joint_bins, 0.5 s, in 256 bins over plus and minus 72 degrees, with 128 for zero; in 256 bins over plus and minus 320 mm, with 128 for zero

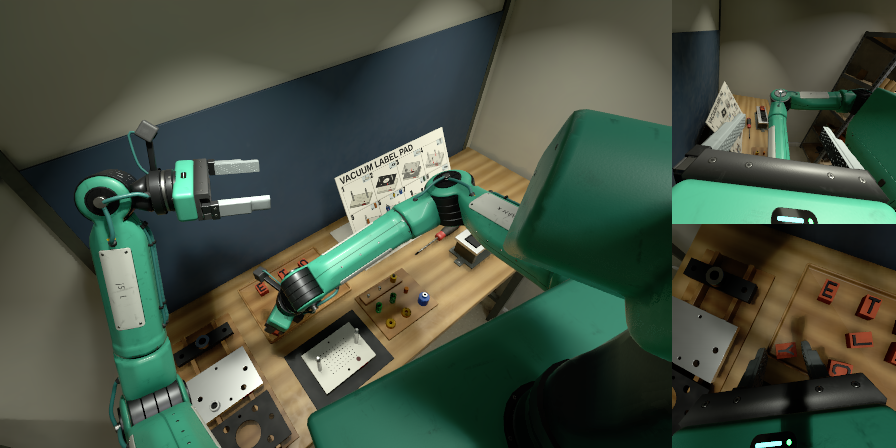R joints 74 7 -105 97 -132 59 58, 513 147 918, 32 33 -89, 71 -70 -1, 50. L joints 46 20 -7 109 -70 89 -21, 518 106 1343, -13 -98 -16, -98 11 14, 110. Torso joints 757. Camera 78 161 1696, 62 -27 -73, -43 -90 -2

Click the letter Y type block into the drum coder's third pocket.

123 127 126 123 123 126 130 116 128 128 128 128 128 128 128 255 128
